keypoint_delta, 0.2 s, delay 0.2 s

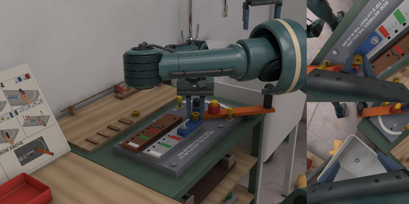R 375 317 1303, 0 100 0, -97 0 -26, 110. L 109 524 1019, 1 100 1, -99 0 14, 27. Base. Camera 581, -2 42 91, 100 5 0

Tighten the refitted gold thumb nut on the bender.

R500500500 L500500500536500510461500487 B500500500
